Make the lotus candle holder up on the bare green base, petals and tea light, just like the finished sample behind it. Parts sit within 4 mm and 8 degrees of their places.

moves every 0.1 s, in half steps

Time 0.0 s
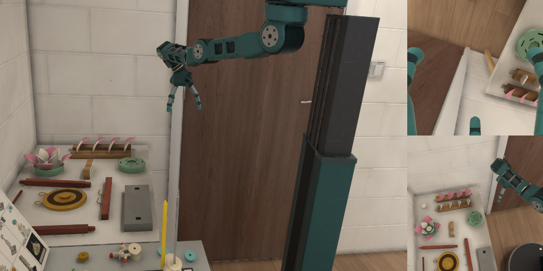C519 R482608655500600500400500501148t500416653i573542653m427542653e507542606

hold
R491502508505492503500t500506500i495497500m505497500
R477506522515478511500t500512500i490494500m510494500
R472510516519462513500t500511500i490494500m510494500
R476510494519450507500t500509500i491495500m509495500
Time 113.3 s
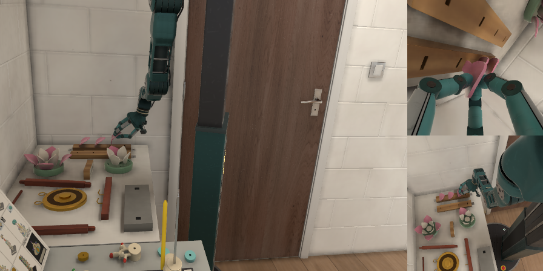C519 R408654675423562483439422487000t500488651i506503651m495503651e459580625

R546468437499484498500
R557470422499482498500
R565474416502480499500
R566478411502478499500
R566482411499478498500
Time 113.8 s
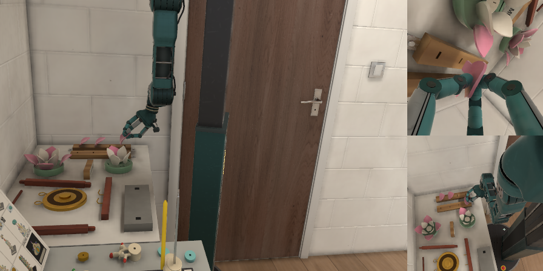C519 R424646654429564471441423476000t500488651i506503651m495503651e466584605

R565484413499480498500
R558490421499482498500
R550496433499482498500
R533502456499488498500
R519504476500494500500
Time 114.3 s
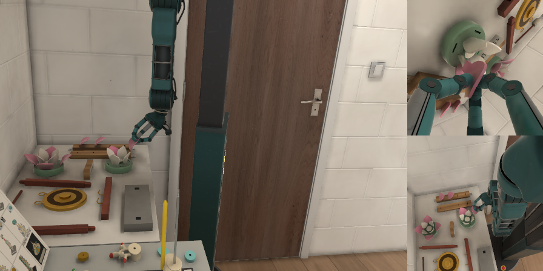C519 R436645638434565462443424469000t500488651i506503651m495503651e468584589

hold
R502502499500498500500
hold
hold
R499506498
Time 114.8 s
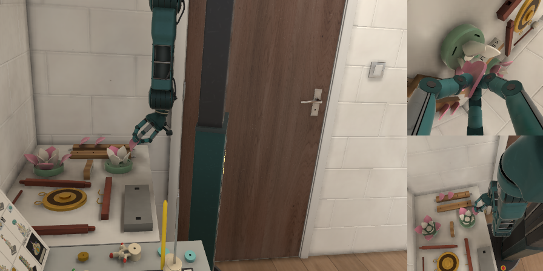C519 R437645637435565461444424468000t500488651i506503651m495503651e467584588

R497514497498500501500
R495528497497498503500
R492536497498496504500
R495536497
R497530497
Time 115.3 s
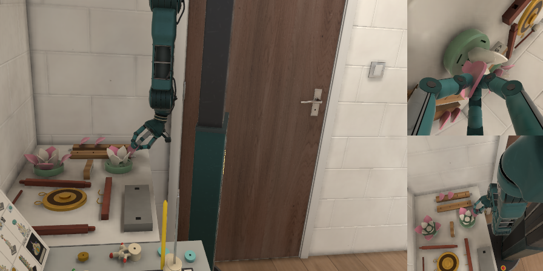C519 R436653636434563459446422468000t500488651i506503651m495503651e467584590

R499522498500500500500
R500514500
R500506500
R500502500
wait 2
R500500500
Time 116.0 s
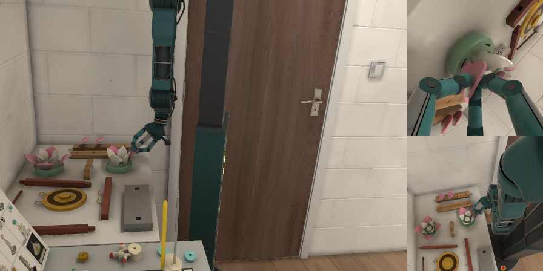C519 R436656636434563459446422468000t500488651i506503651m495503651e467584591

R500502500
R500506500
R498508501
R498510501
R500510500
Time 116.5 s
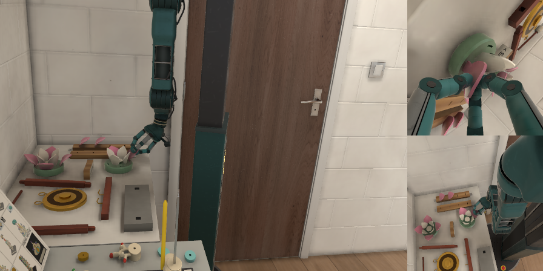C519 R435658636434562459446422468000t500488651i505503651m495503651e467584592

R500510500
R501510502
R503510500
R501510502
R500508500
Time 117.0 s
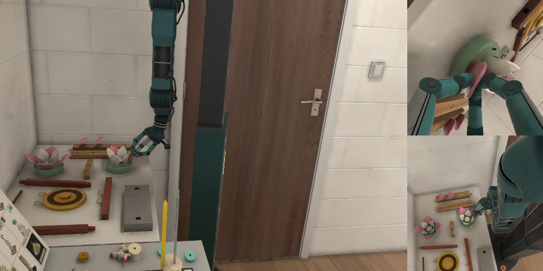C519 R435660636434562458446422468000t500488651i505503651m495503651e467585593

hold
hold
Rt500528481i467481468m533481467
Rt500516491i482490485m518490484
Rt500500499i502501498m497502498
Rt500495501i510506501m489506501
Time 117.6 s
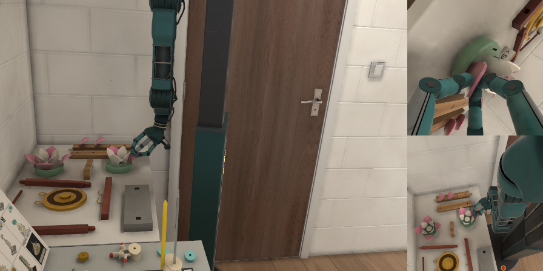C519 R435661636434562459446422468002t500487651i506504650m494503651e467585593

Rt500495501
Rt500495502i509505503m490506503
Rt500498501
Ri501501501m499501501
Rt500501500
Ri499499500
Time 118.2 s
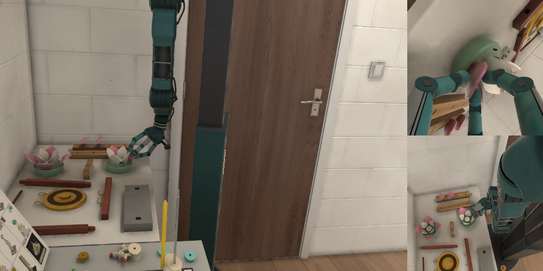C519 R435661636434563459446422468020t500482653i516509653m484509653e467585593

Rm501499499
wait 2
R507496505
R513488510
R526478518
R529470525t500498499i502501499m498501500
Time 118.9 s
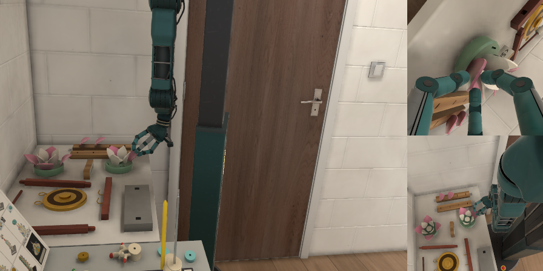C519 R438658637434563459446422468019t500482653i516509653m485509652e467585594

R511472538500504500500t500496499i504502499m496502500
R484482546500508500500t500496500i504502500
R449490557500514500500
R422496569501520502500
R408498574500522503500
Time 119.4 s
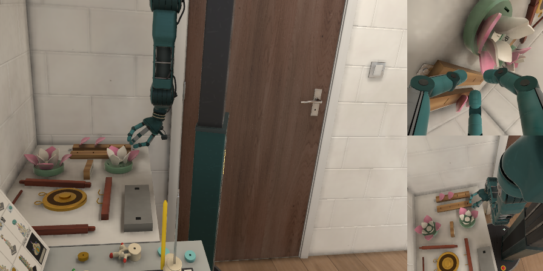C519 R428654653429562467443422474028t500478653i519511652m481511652e467585603

R405500576500522503500
R403500578500524500500
R408498577500524500500
R414498571501522502500
R423500561501518502500
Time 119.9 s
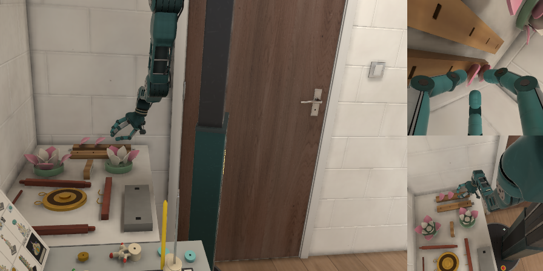C519 R406654671424562480440421485028t500478653i519511652m481511652e459581621

R442504540501512502500
R460508521500508500500
R477510507
R486508499
R493506498
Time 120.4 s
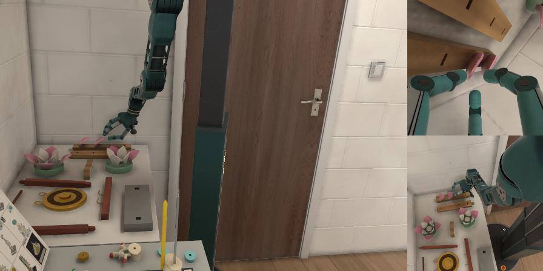C519 R396656677422561485440421489028t500478653i519511652m481511652e454578629

hold
hold
hold
R492508497
R480516496
R472522495
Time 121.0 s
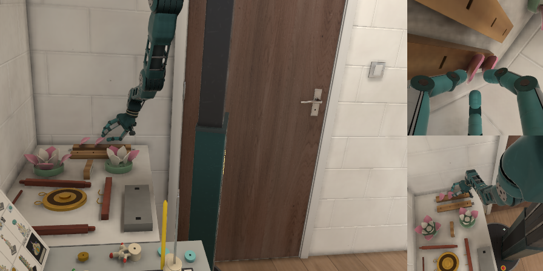C519 R394658676422561485440421489028t500478653i519511652m481511652e452577630

R469524495
R475520495
R483514496502500499500
R493506498
R497502500
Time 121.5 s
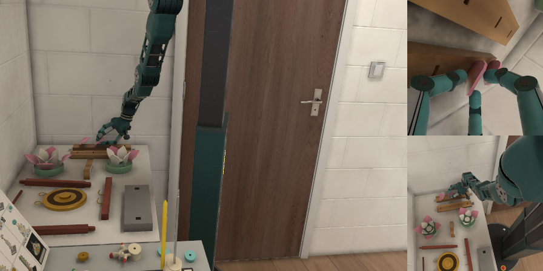C519 R388662675423562485439421488028t500478653i519511652m481511652e447574634

hold
Rt500503500i498499500m502499500
Rt500506500i496498500m504498500
Ri496497500
Rt500506500i496497500m504498500
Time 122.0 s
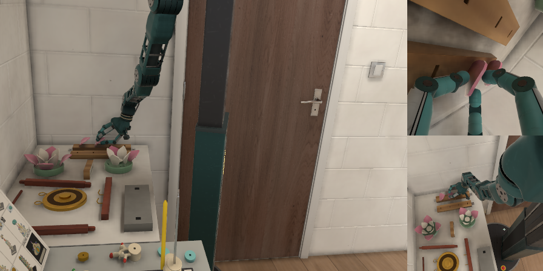C519 R388662675423562485439421488020t500483653i516509653m484509652e447574635

Rt500505500i495497500m504498500
Rt500505500i495497500m504498500
Rt500501500i495497500m504498500
Ri495497499m504497500
Ri494497499m505497500
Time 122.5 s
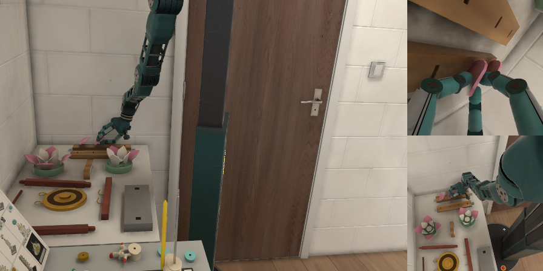C519 R388662675423562485439421488010t500486653i511506653m488507653e447574635

Rt500501499i494497499m505497500
Ri494497499m505497499
Rt500503499i497498499
Rt500515493i484491489m516491489
Rt500527484i470483474m530483475
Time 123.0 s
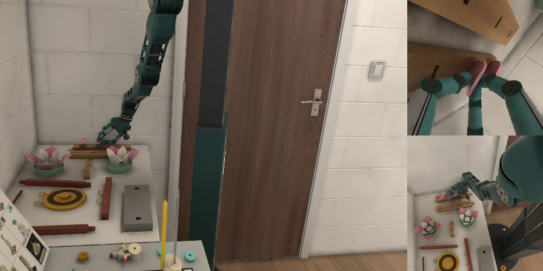C519 R388662675423562485439421488002t500487653i506504652m494503652e447574635

Rt500535475i463478460m537479461
Rt500533476i464479462m535480463
Rt500533476i464479462m535480463
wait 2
R500492500
R502482499
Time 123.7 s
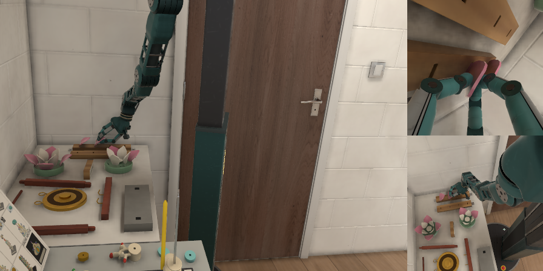C519 R388661675423562485439421488000t500488652i505503651m495503651e447574634

R503470495500502500500
R502464487500508500500
R509468461500522500500
R515474434500538500500
R521478414498550501500
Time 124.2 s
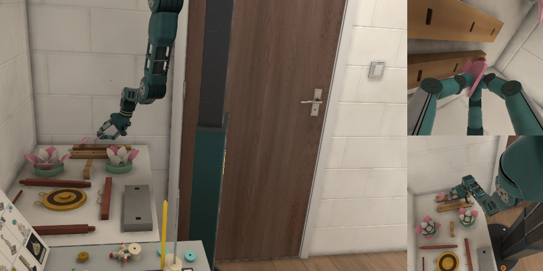C519 R390653666422563501437422501000t500488652i505503651m495503651e456582616

R520478406498556501500
R520478406500556500500
R518480416500552500500
R516484423500548503500
R514486430500544503500
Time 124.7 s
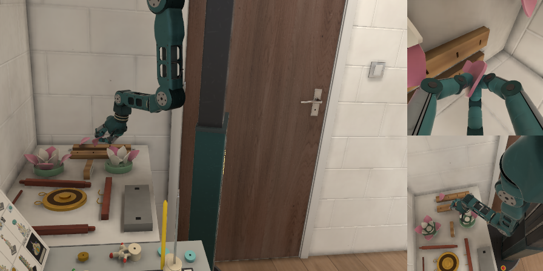C519 R395648645432563537445422529000t500488652i505503651m495503651e475584591

R513486436498542501500
R513486439498540501500
R512488437498540501500
R512490437498538501500
R513490436497540500500
